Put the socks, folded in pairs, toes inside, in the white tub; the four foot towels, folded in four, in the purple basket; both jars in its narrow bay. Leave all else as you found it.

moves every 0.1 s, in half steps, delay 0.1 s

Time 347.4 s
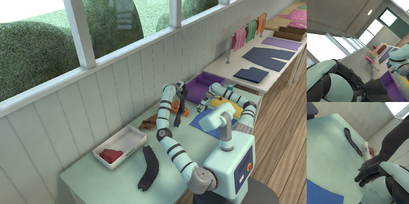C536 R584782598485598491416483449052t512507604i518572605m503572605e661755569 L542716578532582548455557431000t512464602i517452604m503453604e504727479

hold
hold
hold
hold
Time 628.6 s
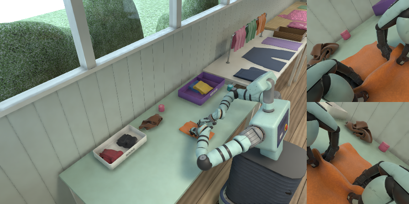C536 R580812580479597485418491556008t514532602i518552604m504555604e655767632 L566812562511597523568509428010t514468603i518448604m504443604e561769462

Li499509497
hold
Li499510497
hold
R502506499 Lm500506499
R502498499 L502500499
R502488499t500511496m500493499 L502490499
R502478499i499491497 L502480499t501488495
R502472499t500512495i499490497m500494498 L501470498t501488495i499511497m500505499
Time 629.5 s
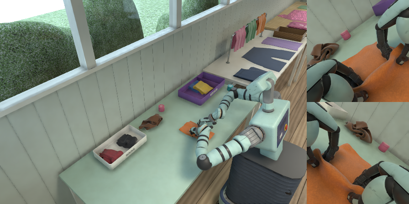C536 R580811580480597485418491556007t514533602i518552604m503553604e654766632 L566811562511597523568509428008t514467603i518448605m504445604e561768462

R504468499m500494498 L501466498
R504464499 L502464499t501487495
R502460499t501513495 L502460499i500511496
R500458500i500490496m501494498 L502458499t501486495m500504498
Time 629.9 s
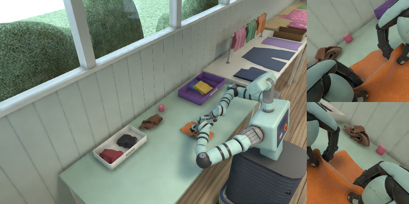C536 R580804580479597485418491556006t514533603i517551605m503552605e654762633 L566804562511597523568509428008t514468603i517448605m504447605e560763462

R502454499e495464503 L502454499i500512496
R502450499 L502450499m500505498
R502446501i500490497 L502444499
R502442501 L502442499t501486494
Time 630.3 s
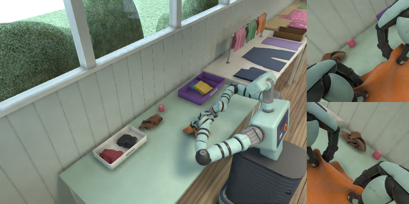C536 R580793580479597485418491556006t514533603i518551604m504552605e653755634 L566793562511597523568509428007t514467603i518448605m504447604e559756463

R502436499 L502438499
R502432499i499489496 L502432499
R502430499t500514495 L502428499
R502432499m500494497 L502432499
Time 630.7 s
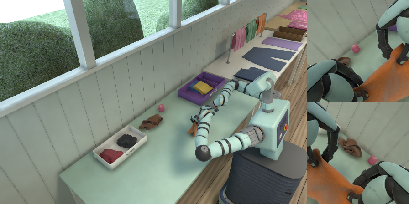C536 R580779580479597485418491556006t515532603i518550605m504551605e652745634 L566779562511597523568509428007t514467603i518448605m504447604e558748463

R504458499 L502458499
R504486499m500493497
Rt500515494
hold
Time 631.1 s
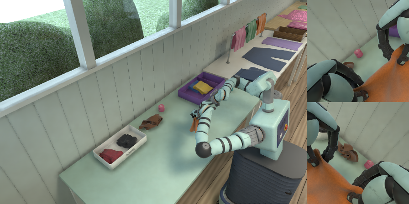C536 R581769580480597485418491556006t514532603i518550605m504551605e652738633 L566769562512597523568509428007t514467603i518448605m504447604e558743464

L504500499
hold
hold
hold
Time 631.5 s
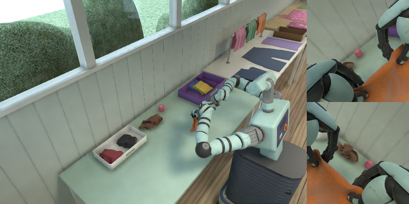C536 R580769580480597485418492556006t514533603i518550605m504551605e652738633 L566769562512597523568509428007t514467603i518448605m504447604e558743464

hold
R502500499
hold
hold
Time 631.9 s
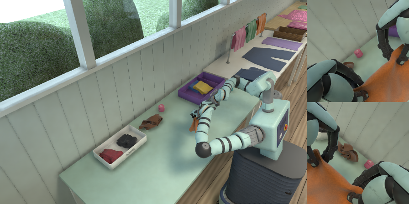C536 R580769580480597485418492556006t514533603i518550605m504551605e652739633 L566769562512597523568509428007t514467603i518448605m504447604e558743464

hold
hold
hold
hold
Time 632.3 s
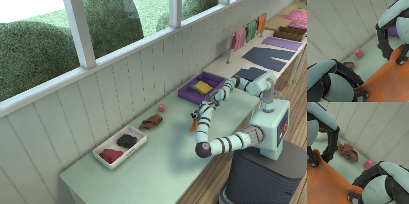C536 R580769580480597485418492556006t514533603i518550605m504551605e652738633 L566769562512597523568509428007t514467603i518448605m504447604e558743464

hold
hold
hold
hold
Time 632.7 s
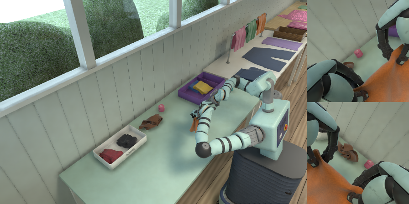C536 R580769580480597485418492556006t514533603i518550605m504551605e652739633 L566769562512597523568509428007t514467603i518448605m504447604e558743464

hold
hold
hold
hold
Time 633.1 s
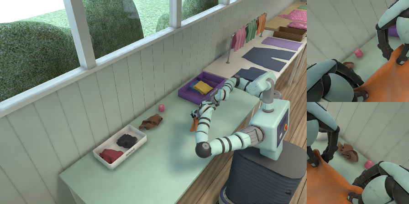C536 R580769580480597485418492556006t514533603i518550605m504551605e652739633 L566769562512597523568509428007t514467603i518448605m504447604e558743464

hold
B501493500
B503482500
B505470500
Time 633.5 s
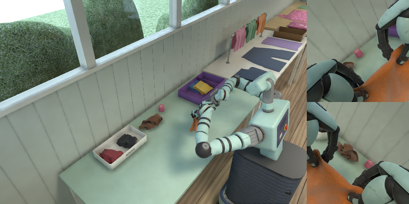C536 R580769580480597485418492556006t514533603i518550605m504551605e653739634 L566769562512597523568509428007t514467603i518448605m504447604e559743465

B507459500
B508450500
B509444500
B510441500
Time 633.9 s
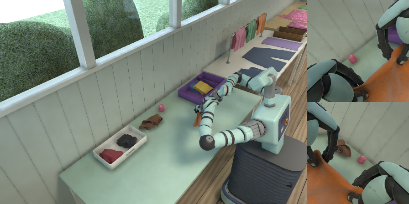C536 R588769593480597485418492556006t514533603i518550605m504551605e662739650 L574769575512597523568509428007t514467603i518448605m504447604e568743480

B510440500
B509443500
B508448500
B507455500
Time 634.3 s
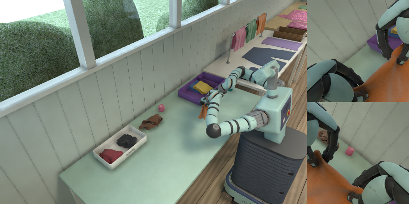C536 R604769619480597484418492556006t514533603i518550605m504551605e676739672 L589769601512597523568509428007t514467603i518448605m504447604e582743502

B506465500
B504477500
B502489500
hold
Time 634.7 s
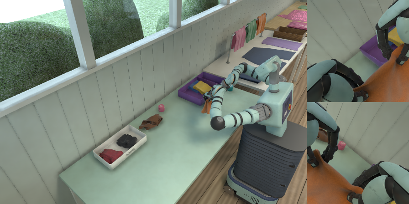C536 R613769633479597484418492556006t514533603i518550605m504551605e684739686 L598769615511597522568509428007t514467603i518448605m504447604e590743516

hold
hold
hold
hold
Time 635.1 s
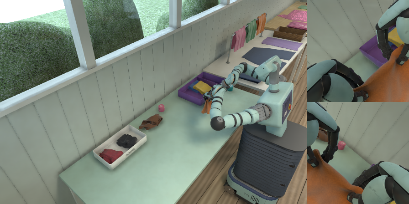C536 R613769633480597485418492556006t514533603i518550605m504551605e685738687 L598769615512597523568509428007t514467603i518448605m504447604e591743517

hold
hold
hold
hold
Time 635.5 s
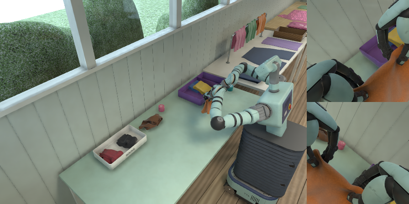C536 R613769633480597485418492556006t514533603i518550605m504551605e685739687 L598769615512597523568509428007t514467603i518448605m504447604e591743517

hold
hold
hold
hold
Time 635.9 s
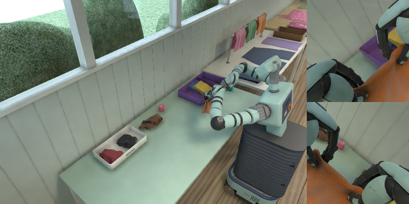C536 R613769633480597485418492556006t514533603i518550605m504551605e684739687 L598769615512597523568509428007t514467603i518448605m504447604e591743517

R505500505 L505500505
R520500530 L520500530
R536502557 L534500557
R539502568 L537502569
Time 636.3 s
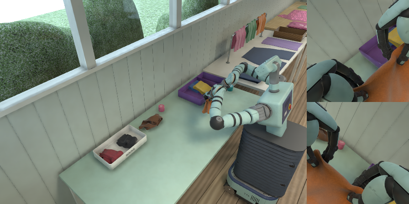C536 R614769635480597485418491556006t514533603i518550605m504551605e687739689 L600769618512597523568509428007t514467603i518448605m504447604e589744521

R534502568 L534502568
R528504561 L528504561
R523504558 L523504558
R519506557 L519504557
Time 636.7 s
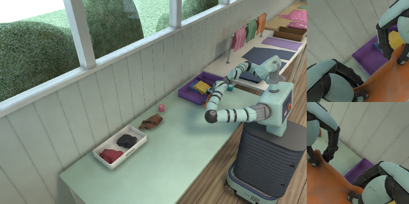C536 R622770650479597484418491556006t514533603i518550605m504551605e700742698 L606770633512597522568508428007t514467603i518448605m504447604e586747540

R517508556 L515506556
R512512555 L512512555
R508514554499500498500 L510514553500500500500
R501516549 L500516548499500498500
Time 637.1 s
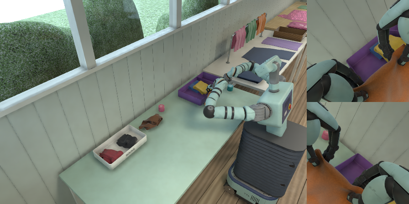C536 R625772663480597484418492556006t514533603i518550605m504551605e710745703 L610772646512597522568508428007t514467603i518448605m504447604e586749555

R493516543 L492516541499500498500
R482512534 L481514532
R474508526 L474508526
R471506524 L469506525
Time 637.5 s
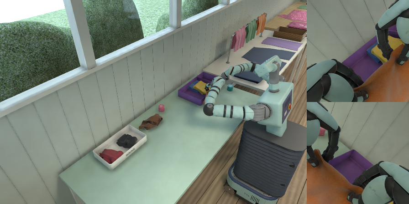C536 R623775673481597484417493556006t514532603i518550605m504551605e714748705 L608775656513597521568506427007t514467603i518448605m504447604e588752563

R471504524 L469506525
R471506524500500500500 L469504525
R469506525 L469506525
R471508524 L471508524
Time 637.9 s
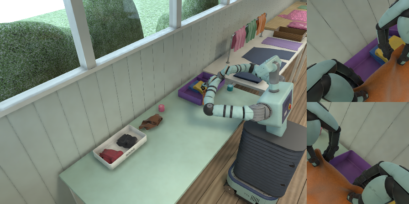C536 R616777679481597484417493556006t514532603i518550605m504551605e711750704 L601776662513597521568506427007t514467603i518448605m504447604e589754566

R473510524 L471512524
R473514524 L473514522
R473518524 L473516522
R475518521 L475518521
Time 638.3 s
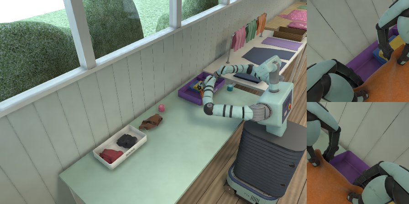C536 R609779685481597483417494556006t514533603i518550605m504551605e707752702 L594779667513597521568506427007t514467603i518448605m504447604e590755569

R475520521 L475520521
R476522521 L476522521
R478524520 L476524519
R478526518 L478526518
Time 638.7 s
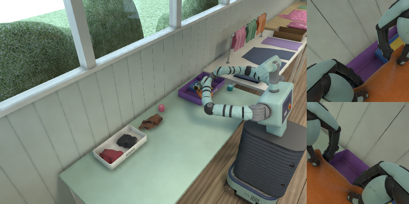C536 R603784690481597483417494556006t514533603i518550605m504551605e703755700 L588784673513597521568506427007t514467603i518448605m504447604e592758573

R478528518 L478528518
R480528518 L480528518
R482528517 L483528515
R485526512 L485526512
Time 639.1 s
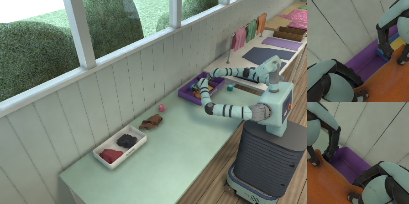C536 R598790694481597483417494556006t514532603i518550605m504551605e699759697 L583790677513597521568506427007t514467603i518448605m504447604e594761577

R486522510 L484524510
R488522511 L488522509
R488522511 L488520509
R488520509 L488522509
